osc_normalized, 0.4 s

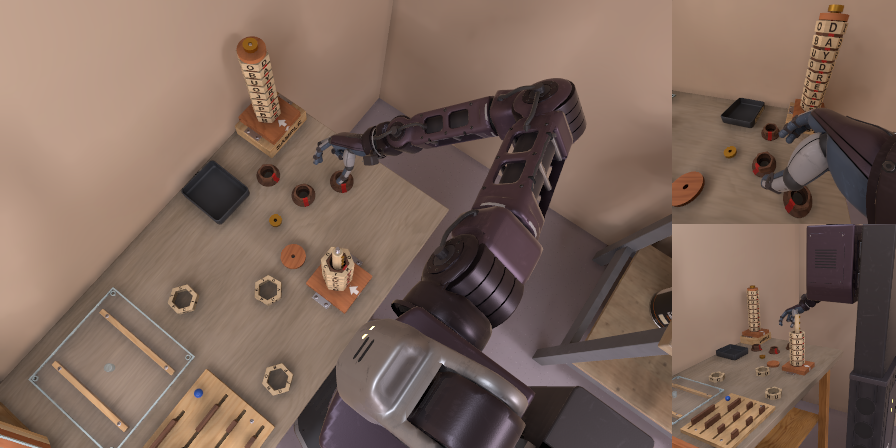R 407 -309 141, 8 57 -81, 99 -15 -1, 53, tips 13 6 105, 20 72 105, 6 72 105, -8 34 56, -18 33 50. Base. Camera 126 27 1083, 20 -25 -95, -79 -61 0

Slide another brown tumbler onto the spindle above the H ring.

[-0.010, -0.138, -0.201, -0.003, 0.000, 0.387, -0.33, 0.000, 0.000, 0.000, 0.000, 0.000, 0.000, 0.000, 0.000, 0.000, 0.000, 0.000, 0.000, 0.000, 0.000, 0.000, 0.000, 0.000, 0.000]
